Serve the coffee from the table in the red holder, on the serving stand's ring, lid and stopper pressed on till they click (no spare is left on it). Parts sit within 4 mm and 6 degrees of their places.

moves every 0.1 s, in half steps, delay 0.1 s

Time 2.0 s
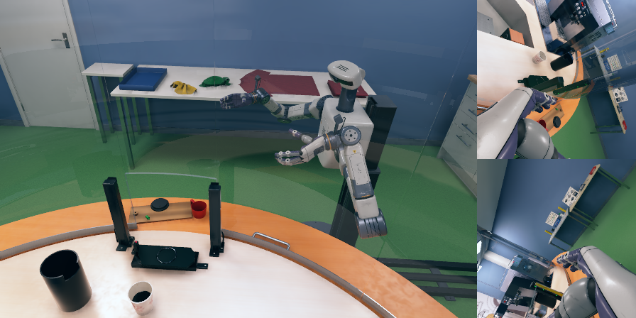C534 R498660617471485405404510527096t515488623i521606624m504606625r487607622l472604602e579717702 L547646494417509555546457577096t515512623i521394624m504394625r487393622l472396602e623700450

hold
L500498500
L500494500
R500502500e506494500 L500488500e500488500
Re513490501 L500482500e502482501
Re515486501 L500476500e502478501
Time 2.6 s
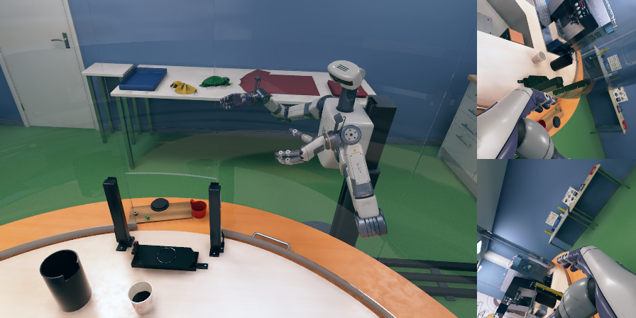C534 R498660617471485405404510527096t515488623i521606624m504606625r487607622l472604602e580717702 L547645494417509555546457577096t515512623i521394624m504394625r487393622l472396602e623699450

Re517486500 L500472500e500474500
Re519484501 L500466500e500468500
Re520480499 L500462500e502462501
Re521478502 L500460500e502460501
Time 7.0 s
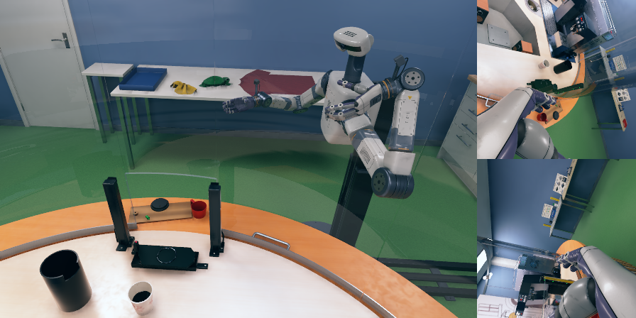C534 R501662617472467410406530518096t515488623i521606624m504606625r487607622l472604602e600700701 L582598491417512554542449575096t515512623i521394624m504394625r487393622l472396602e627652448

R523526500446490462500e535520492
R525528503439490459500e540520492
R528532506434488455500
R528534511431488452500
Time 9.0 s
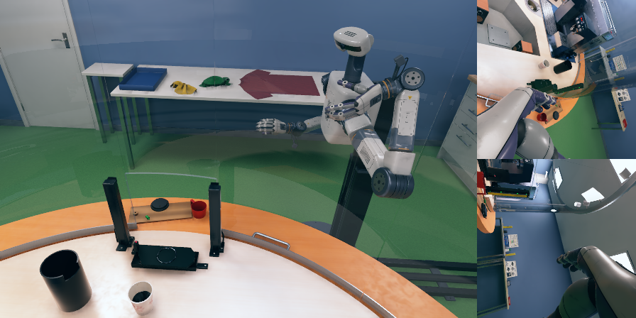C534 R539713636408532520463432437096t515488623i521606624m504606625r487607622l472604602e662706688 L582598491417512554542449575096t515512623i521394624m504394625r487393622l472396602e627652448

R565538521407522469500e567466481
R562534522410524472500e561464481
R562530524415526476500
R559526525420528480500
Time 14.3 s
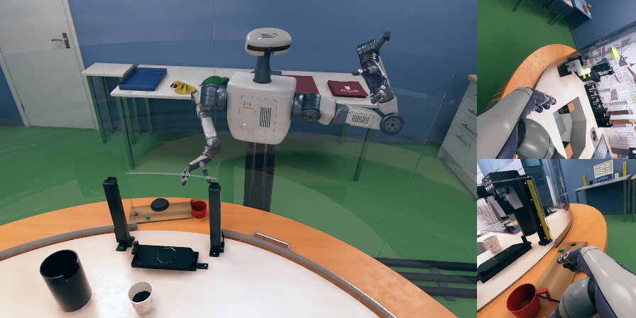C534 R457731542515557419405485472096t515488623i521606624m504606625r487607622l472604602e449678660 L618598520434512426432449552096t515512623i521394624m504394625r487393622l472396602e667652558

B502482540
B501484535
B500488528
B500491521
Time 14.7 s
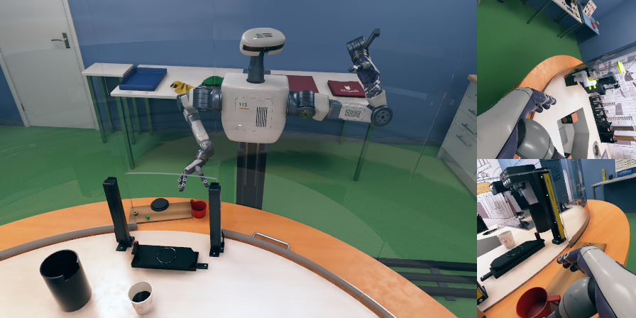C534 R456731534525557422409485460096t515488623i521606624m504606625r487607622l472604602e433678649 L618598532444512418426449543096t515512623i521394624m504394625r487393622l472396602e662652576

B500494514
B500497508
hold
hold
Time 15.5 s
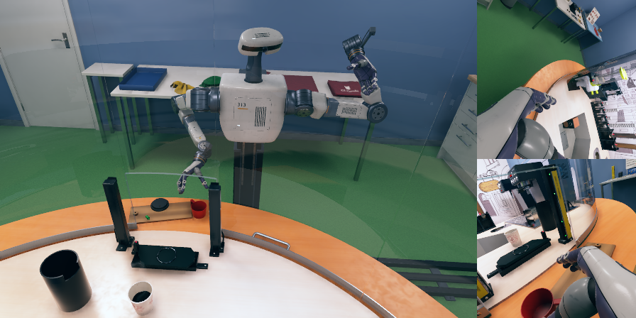C534 R456731531528557423411485456096t515488623i521606624m504606625r487607622l472604602e427678645 L618598537448512416424449540096t515512623i521394624m504394625r487393622l472396602e660652583

E471511
E439522
E405534
E378544
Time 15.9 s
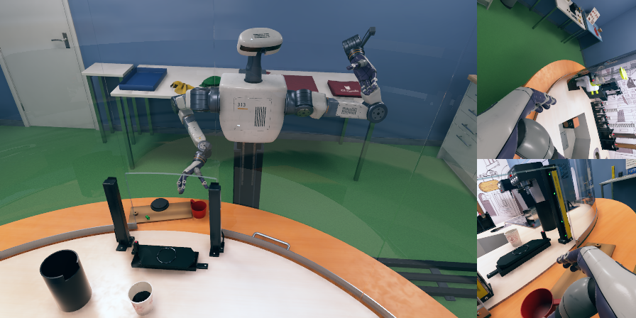C534 R456731531529557423411485456096t515488623i521606624m504606625r487607622l472604602e427678645 L618598537448512416424449540096t515512623i521394624m504394625r487393622l472396602e660652583

E362551
E359552
E369548
E393539
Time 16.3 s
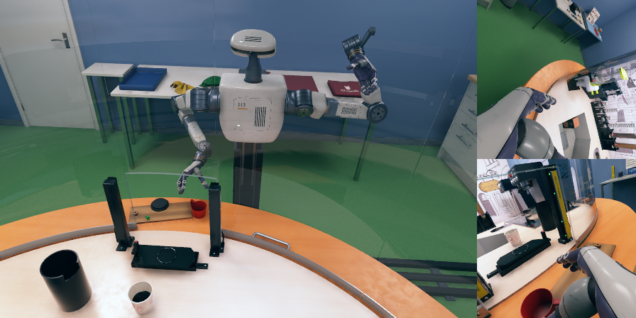C534 R456731531529557423411485456096t515488623i521606624m504606625r487607622l472604602e427678645 L618598537448512416424449540096t515512623i521394624m504394625r487393622l472396602e660652583

E427527
hold
hold
hold
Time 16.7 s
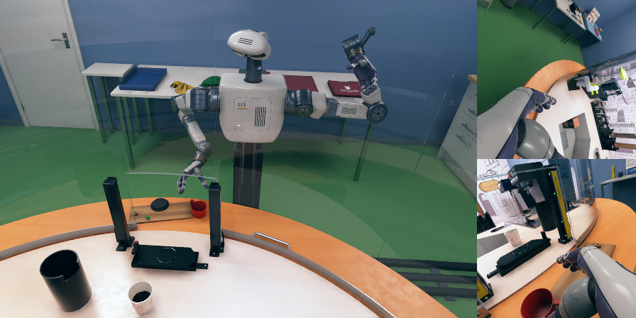C534 R456731531529557423411485456096t515488623i521606624m504606625r487607622l472604602e427678645 L618598537448512416424449540096t515512623i521394624m504394625r487393622l472396602e660652583

hold
hold
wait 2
R502532496500500497500t500505501i500495501m500495500r500495500l500497502
R501558492503500498500
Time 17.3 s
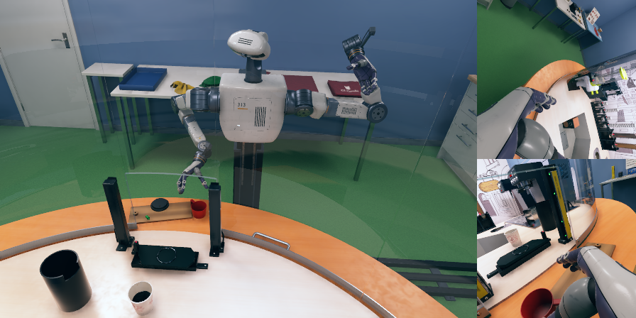C534 R456731531529557423411485456096t515488623i521606624m504606625r487607622l472604602e427678645 L618598537448512416424449540096t515512623i521394624m504394625r487393622l472396602e660652583

R500538490513498497500i500496501m500495500r500495500l500497502
R501502489522496498500t500505501i500497500m500499500l500498501
R510494480522496498500t500501500i500499500m500499500
R515508470520496500500m500499500
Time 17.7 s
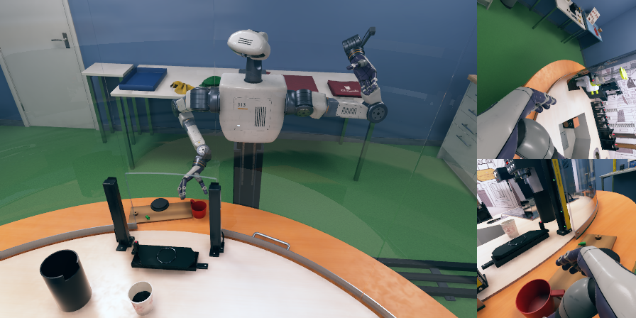C534 R456737529531562428412490454092t515494624i521600626m504601625r488601622l472601604e427682643 L618598537448512416424449540096t515512623i521394624m504394625r487393622l472396602e660652583

R512510476
hold
hold
R501500502
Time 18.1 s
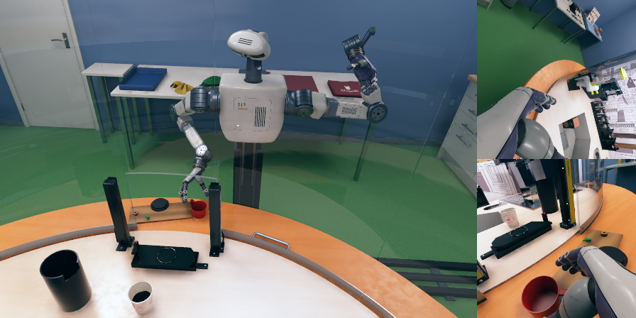C534 R458739525532568434412495452091t515494624i521600625m504600625r488601622l472600605e426687638 L618598537448512416424449540096t515512623i521394624m504394625r487393622l472396602e660652583

hold
R506512488
R514530469503500500500
R519540460e516556462
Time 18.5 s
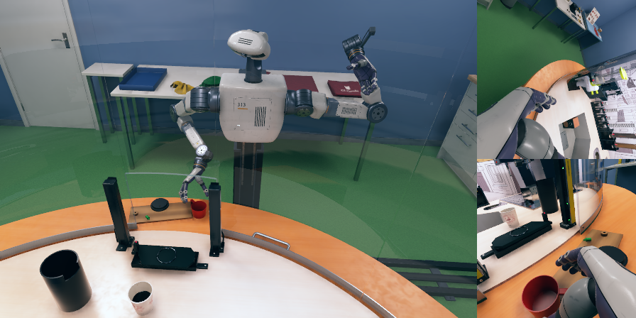C534 R459739525532568434412494452091t515494624i521600625m504600625r488601622l472600605e427688638 L618598537448512416424449540096t515512623i521394624m504394625r487393622l472396602e660652583

R520540461e517552464
R515528473e513534475
R506514488
hold
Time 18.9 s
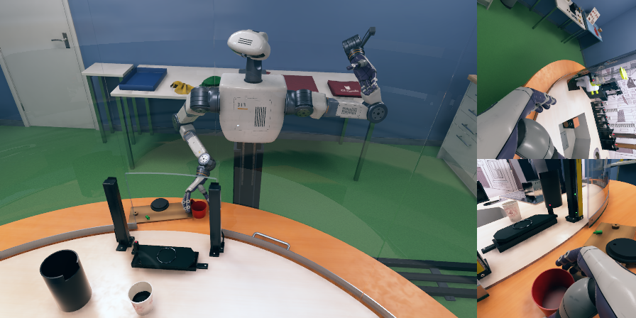C534 R462747517532569435412495452091t515494624i521600625m504600625r488601622l472600605e430698631 L618598537448512416424449540096t515512623i521394624m504394625r487393622l472396602e660652583

hold
hold
Rt500507500i500494500m500494500r500494500l500498501
Rt500513500i500488500m500488500r500488500l501494503
Rt500512500i500488500m500488500r500488500l501494503
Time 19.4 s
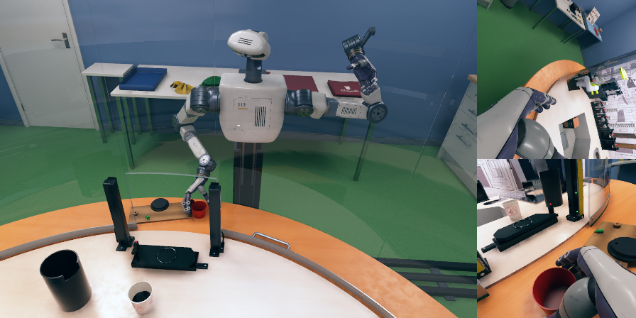C534 R462747517532569435412495452088t515495624i521598625m504599625r488599622l472600605e430698631 L618598537448512416424449540096t515512623i521394624m504394625r487393622l472396602e660652583

Rt500512500i500489500m500488500r500488500l500492503
Rt500513500i500488500m500488500r500488500l500490502
Rt500501500i500501500m500488500r500488500l500490501
Rt500505500i500499500m500501500r500498500
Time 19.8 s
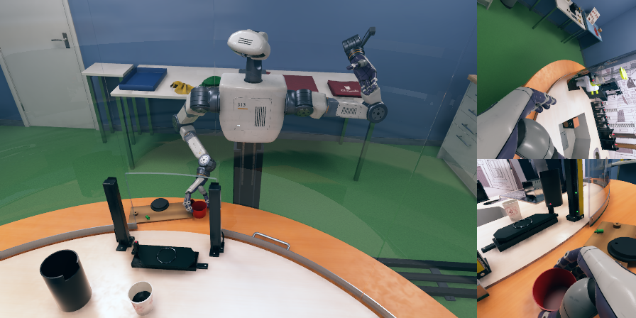C534 R462747517532569435412495452063t515507624i521585626m504585625r488583622l472589609e430698631 L618598537448512416424449540096t515512623i521394624m504394625r487393622l472396602e660652583

Rt500512500i500498500
Rt500519499i500493500m500501499r500504500
Rt500516499m500497499r500499500
Ri500491500m500494499r500497500l500499500
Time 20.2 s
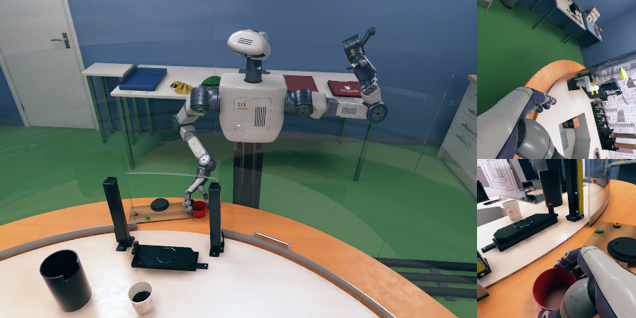C534 R462747517532569435412495452062t515509625i521587626m504586626r487582622l473583609e430698631 L618598537448512416424449540096t515512623i521394624m504394625r487393622l472396602e660652583

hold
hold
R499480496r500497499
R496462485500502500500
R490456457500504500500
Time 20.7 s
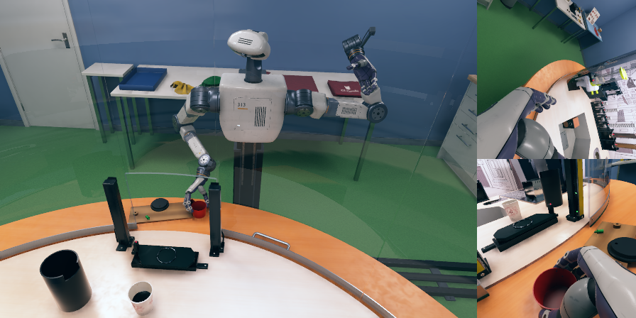C534 R462746517532569435412495452061t515510624i521586626m504585625r487580622l473582609e430698631 L618598537448512416424449540096t515512623i521394624m504394625r487393622l472396602e660652583

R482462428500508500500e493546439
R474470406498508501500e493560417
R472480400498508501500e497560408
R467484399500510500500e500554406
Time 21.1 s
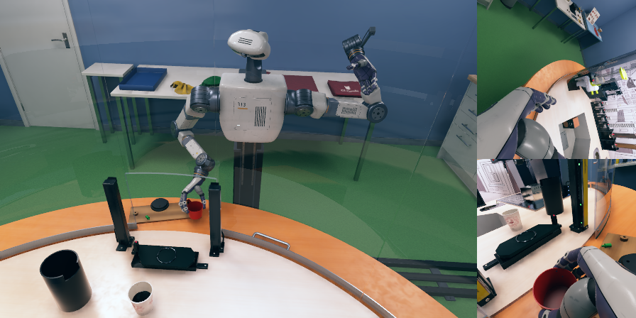C534 R459738504529569433410495456060t515510624i521585626m504585625r487580621l473582609e429706621 L618598537448512416424449540096t515512623i521394624m504394625r487393622l472396602e660652583

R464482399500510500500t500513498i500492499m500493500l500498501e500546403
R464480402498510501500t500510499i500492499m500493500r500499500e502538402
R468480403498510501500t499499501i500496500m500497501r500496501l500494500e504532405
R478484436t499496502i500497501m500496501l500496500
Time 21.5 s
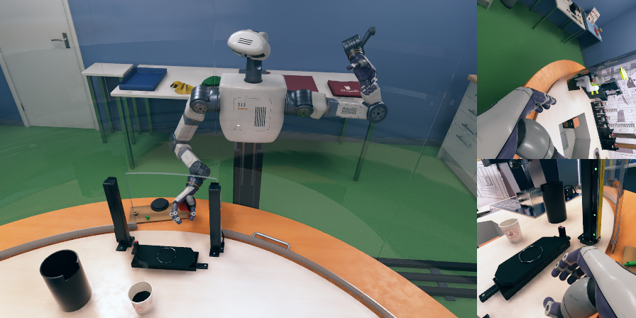C534 R452735484524568431408494462032t516528623i521573625m504576625r487578621l472581609e428715601 L618598537448512416424449540096t515512623i521394624m504394625r487393622l472396602e660652583

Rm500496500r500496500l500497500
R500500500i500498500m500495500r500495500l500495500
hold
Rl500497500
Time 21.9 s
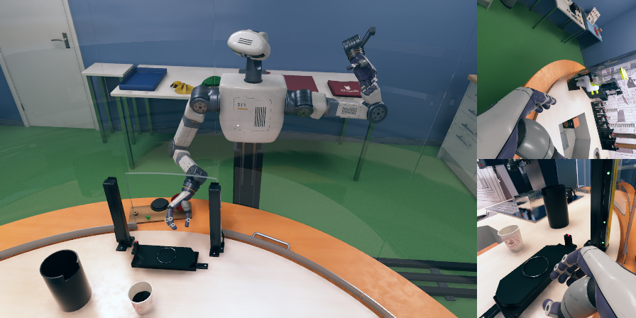C534 R449733475522568430407494464032t515524625i521570626m504572625r487573621l472576609e429718593 L618598537448512416424449540096t515512623i521394624m504394625r487393622l472396602e660652583

Rm500499500
R499500511500504500500t500492500i500508500m500508500r500508500l500508500
R496498546499518498500t500480500i500520500m500520500r500519500l501516500
R493496582500532497500t500471500i500528500m500524501r500523501l499526495e552502566
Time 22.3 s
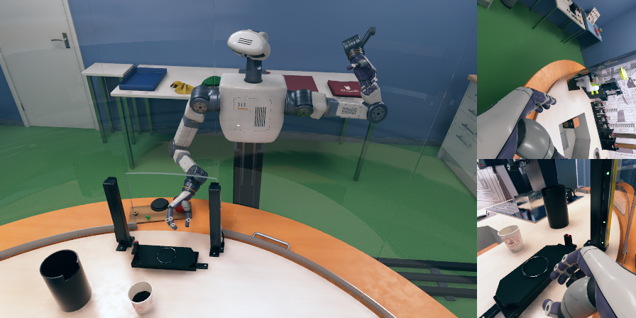C534 R449733476522568430407494465034t515522625i521572625m504572625r487572622l472574610e429718594 L618598536448512416424449540096t515512623i521394624m504394625r487393622l472396602e660652583

R491496599499540496500m500521500r500521500l500519495e560498577
R489496600499542496500i500511499m500512499r500513499e562492579
R486500600498542494500e561484582
R484502599496542495500e546476575
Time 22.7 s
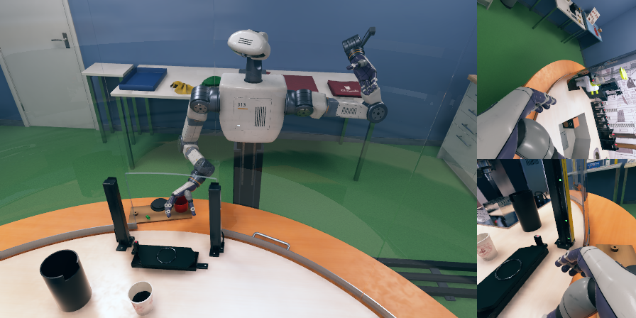C534 R447732494506567426401496489090t514494625i521599625m504598626r487598622l472599605e440717608 L618598537448512416424449540096t515512623i521394624m504394625r487393622l472396602e660652583

R485502598498540497500e522472561
R490498597499540496500e518474552
R494494593502542496500e512478539
R497498584503542498500e523486530
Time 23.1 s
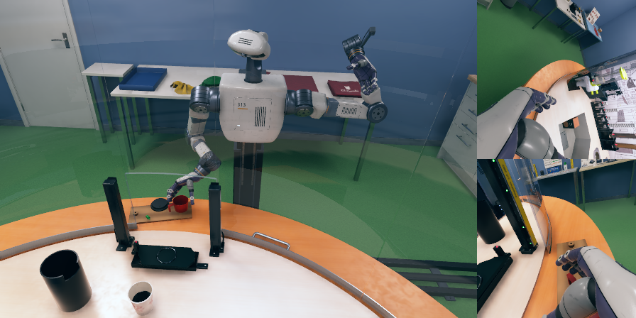C534 R443732514487566426401500517091t515493625i521600625m504600625r487600621l472600605e447712622 L618598537448512416424449540096t515512623i521394624m504394625r487393622l472396602e660652583

R491514560502538499500e532494518
R488530537502530499500
R491524517502518499500
hold
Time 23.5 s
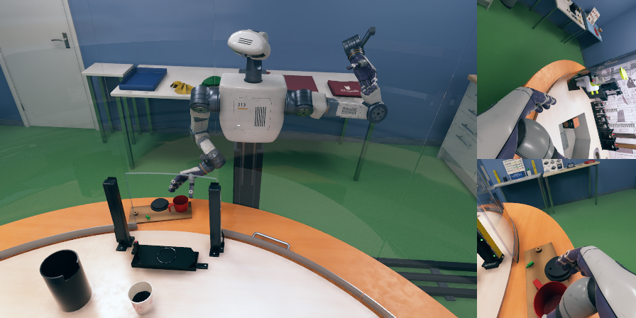C534 R441734527470567433409501542091t515493625i521600625m504600625r487600621l472600605e452710626 L618598537448512416424449540096t515512623i521394624m504394625r487393622l472396602e660652583

hold
hold
R503518488
R504538476
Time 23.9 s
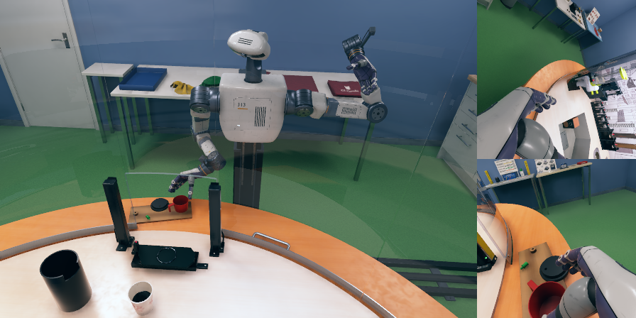C534 R440736528468568434411501545091t515493625i521600625m504600625r487600621l472600605e454710626 L618598537448512416424449540096t515512623i521394624m504394625r487393622l472396602e660652583

R502544473
R498536478
R499520488
hold
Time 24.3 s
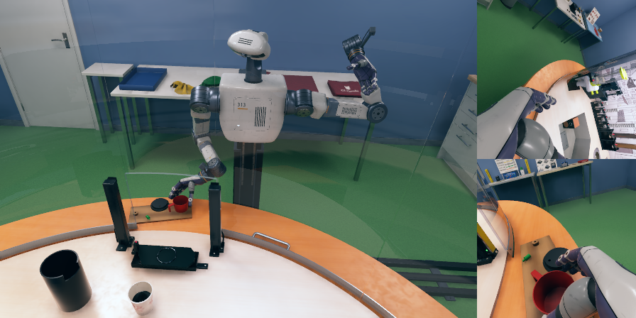C534 R441743523468568434410501545091t515493625i521600625m504600625r487600621l472600605e455713622 L618598537448512416424449540096t515512623i521394624m504394625r487393622l472396602e660652583

hold
R500500500
hold
Rt500510500i500487500m500488500r500487500l500493503
hold
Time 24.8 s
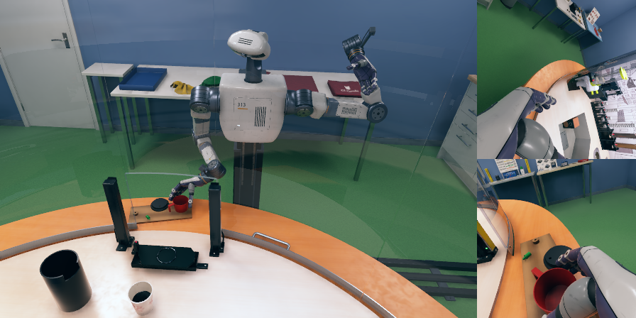C534 R441744523468568434410501545091t515494625i521600625m504600625r487600621l472600605e455713622 L618598537448512416424449540096t515512623i521394624m504394625r487393622l472396602e660652583

Rt500509499i500488500m500488500r500488500l500494503
Rt500508499i500488500m500488500r500488500l500488502
Rt500510499i500487500m500488500r500488500l500483502
Rt500501500i500499500m500496500r500492500l500490501
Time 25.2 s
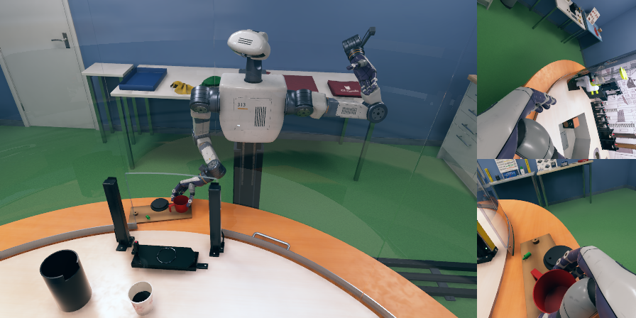C534 R440744523468568434410501545064t515504624i521583625m504584625r487582622l472586609e455713622 L618598537448512416424449540096t515512623i521394624m504394625r487393622l472396602e660652583

Rt501508501i499500500m500502500r501500500l500499500
Rt501514501i500498500m500502500r500502500
Rt500518500i500495500m500499500
Rt500515499i500493499m500496499r500498500
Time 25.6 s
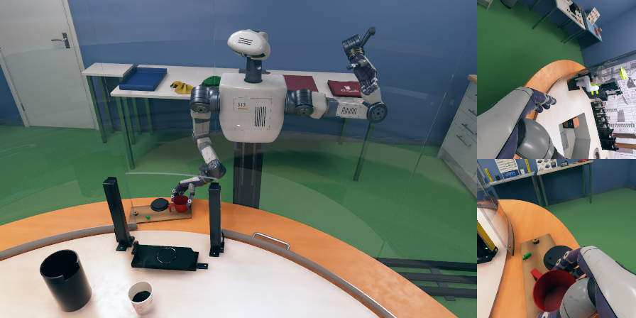C534 R440744523468568434410501545063t516507625i521584626m504585626r487581622l472581609e455713622 L618598537448512416424449540096t515512623i521394624m504394625r487393622l472396602e660652583

Ri500491499m500495499l500499500
hold
Rr500497500
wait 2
R499480493500498500500e491502495
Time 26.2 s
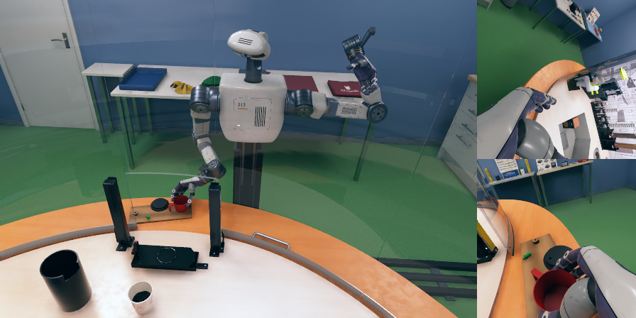C534 R440744523468568434410501545061t515508624i521584625m504584625r487580622l472581609e455713622 L618598537448512416424449540096t515512623i521394624m504394625r487393622l472396602e660652583

R500462480500494500500e490508485
R499458450500486500500e484520464
R498468423501478502500e465530436
R495476400501474502500e453532417
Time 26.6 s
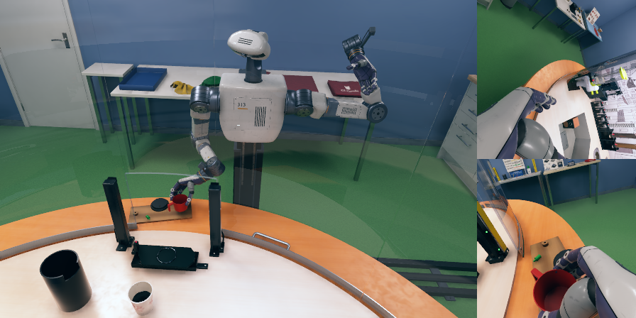C534 R441738516472568432408501539061t515508624i521583625m504584625r487580622l472581609e453715618 L618598537448512416424449540096t515512623i521394624m504394625r487393622l472396602e660652583

R495486392501472502500t499513500e459526415
R495488390500472503500e467522416
R497486393500472503500e470518417
R497482393500472503500e469512418
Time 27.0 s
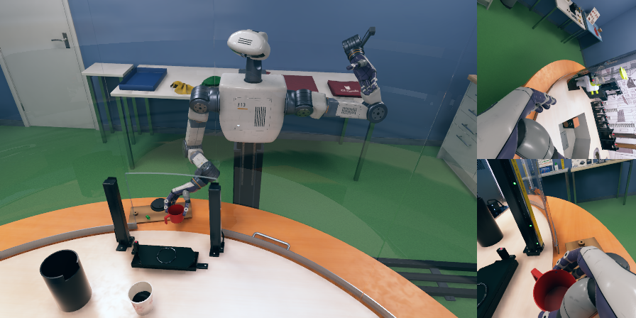C534 R440734494484568428402499520061t515507625i521583625m504584625r487580622l472581609e445721601 L618598537448512416424449540096t515512623i521394624m504394625r487393622l472396602e660652583

R496482391498472501500e467506419
R495484392498470501500e466500420
R496486394500470500500e464496422
R496488391501470502500e464490419
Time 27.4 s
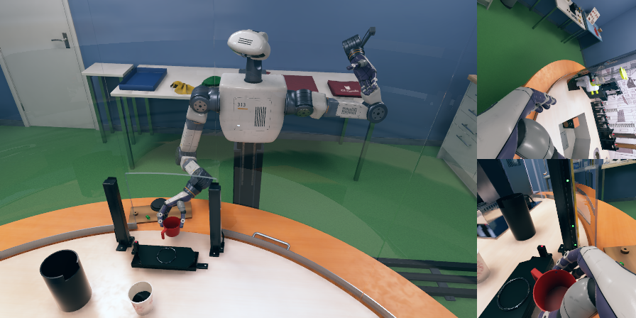C534 R440731472498568426400498500061t515507625i521583625m504584625r487580622l472581609e439723584 L618598537448512416424449540096t515512623i521394624m504394625r487393622l472396602e660652583

R496492391503470500500e469486418
R495504400502474499500e475486429
R496510414502478499500e480486439
R499510450502486499500
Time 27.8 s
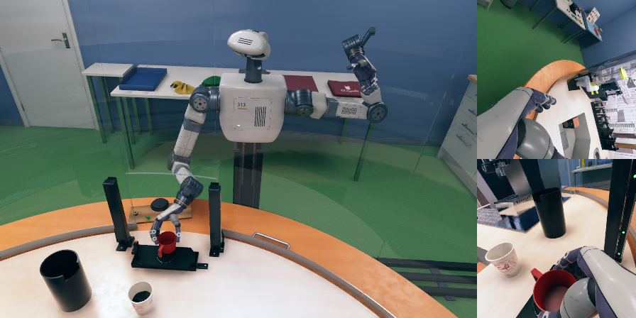C534 R439731451512569428402498481061t515507625i521583625m504584625r487580622l472581609e433720568 L618598537448512416424449540096t515512623i521394624m504394625r487393622l472396602e660652583

R499504483
hold
hold
hold
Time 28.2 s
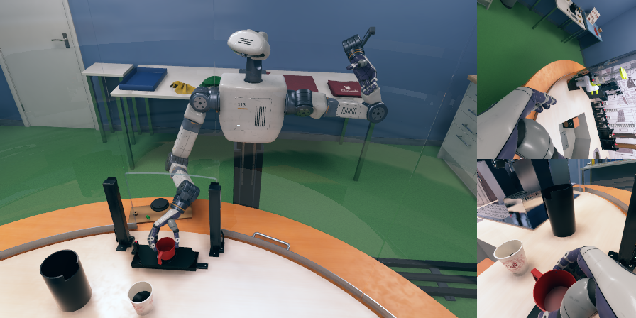C534 R439731447516569429403498477061t515507625i521583625m504584625r487580622l472581609e431719564 L618598537448512416424449540096t515512623i521394624m504394625r487393622l472396602e660652583

R497510500
R496516501
R498518501501500502500
R501512502
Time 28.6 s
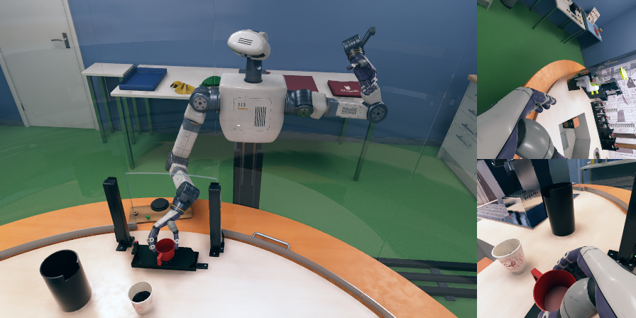C534 R439733447515569429403498477061t515507625i521583625m504584625r487580622l472581609e431719564 L618598537448512416424449540096t515512623i521394624m504394625r487393622l472396602e660652583

R501508502
hold
hold
Rt499510500i500494500m501497500
Rt500503500i500498500m500499500r500499500
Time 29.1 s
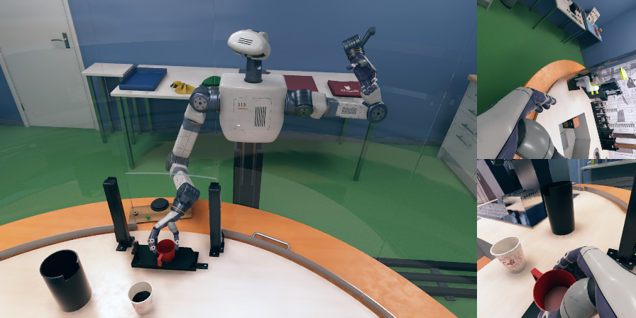C534 R439735447515569430403498477061t515507625i521583625m504584625r487580622l472581609e432719565 L618598537448512416424449540096t515512623i521394624m504394625r487393622l472396602e660652583

Rt500499500i500501500m500501500r500501500l500501500
Rt500497500i500503500m500503500r500504500l500504500
Rt499496500i500505500m500505500r500506500l500506500
Rt499484499i500518500m500516500r500521500l500515497
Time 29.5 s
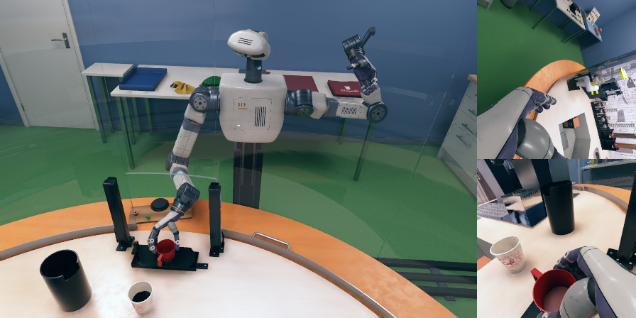C534 R439735447515569430403498477066t515505625i521586625m504586625r487582622l472583610e432719565 L618598537448512416424449540096t515512623i521394624m504394625r487393622l472396602e660652583

Rt500488500i500515500m500514500r500518500l501513496
Rl500510496
Rl500506497
hold
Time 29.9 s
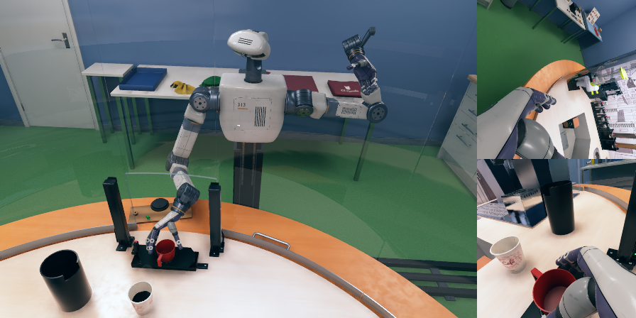C534 R439735447515569430403498477094t515492624i521601625m504601625r487601622l473596607e432719565 L618598537448512416424449540096t515512623i521394624m504394625r487393622l472396602e660652583

hold
R494476489499498498500t500497499i500503499m500504500r500504500l499505497
R487456477496498501500
R476458450491496502500e482486461
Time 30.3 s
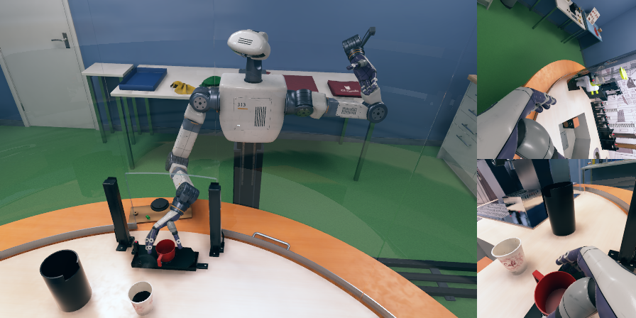C534 R438732446516569429403498476096t515491624i521603625m504603626r487604622l472600605e431719564 L618598537448512416424449540096t515512623i521394624m504394625r487393622l472396602e660652583

R470480427490494503500e485482451
R465496413488492501500e492482445
R464502409488494504500e500482444
R465502410488494504500e502480440
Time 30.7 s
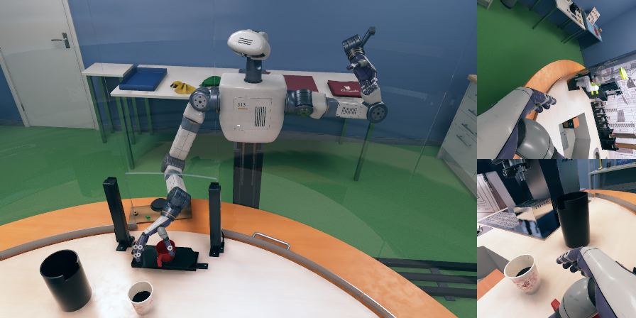C534 R432728431518564425404495473096t515489623i521605624m504605625r487605622l472600604e429716555 L618598537448512416424449540096t515512623i521394624m504394625r487393622l472396602e660652583

R470498409488494504500e506478437
R478510413490496503500e516478436
R488522420491498502500
R496522450
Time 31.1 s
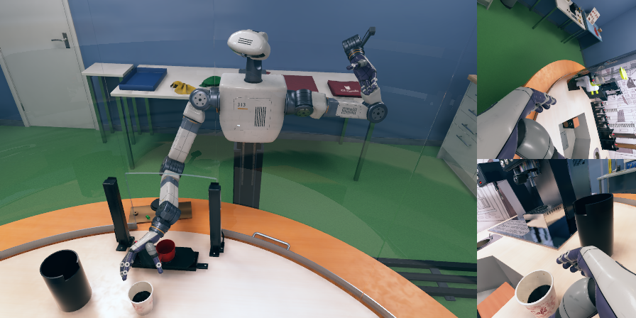C534 R426729413519559421405490470096t515489623i521605624m504605625r487605622l472600604e430712542 L618598537448512416424449540096t515512623i521394624m504394625r487393622l472396602e660652583

hold
hold
hold
hold
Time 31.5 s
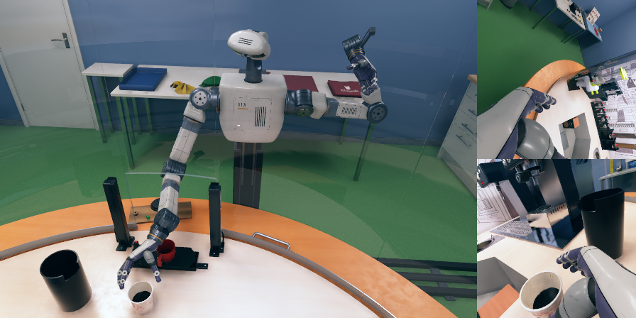C534 R426731409519558421405489470096t515489623i521605624m504605625r487605622l472600604e433710537 L618598537448512416424449540096t515512623i521394624m504394625r487393622l472396602e660652583

R505514481
R509528463498498501500
R512532457
R510526467
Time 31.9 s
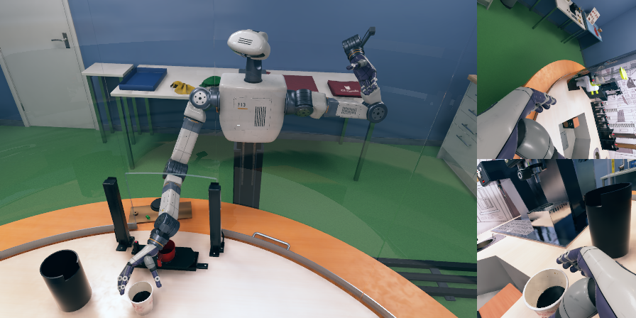C534 R427734404519557420405489469096t515489623i521605624m504605625r487605622l472600604e435709534 L618598537448512416424449540096t515512623i521394624m504394625r487393622l472396602e660652583

R506514482
R501504494
hold
hold
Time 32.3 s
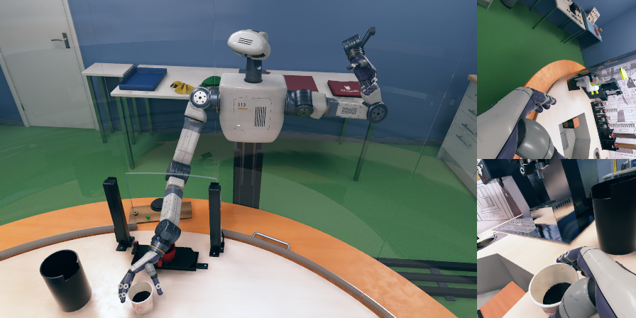C534 R428737401519557420406489469096t515489623i521605624m504605625r487605622l472600604e439708529 L618598537448512416424449540096t515512623i521394624m504394625r487393622l472396602e660652583

hold
Rt500515501i500484501m500489500r500489500l500489505
hold
Rt500513500i500487500m500489499r500490499l500488503
Rt500511500i500505500m500488500r500489499l500488501
